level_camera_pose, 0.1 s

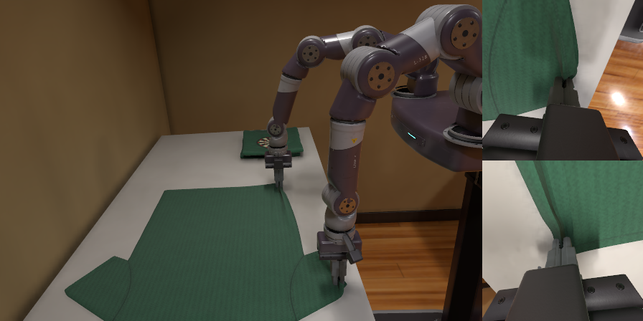R 90 634 1214, -1 100 -1, -100 -1 7, 5. L 184 637 702, 0 100 0, 100 0 -6, 5. Base. Camera 657, -3 40 92, 100 8 0
R522659553499600499400499507005 L546659425500600500600500494005 B500500500

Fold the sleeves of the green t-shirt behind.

R525657553500600499400500507002 L548657425500600500600500494001
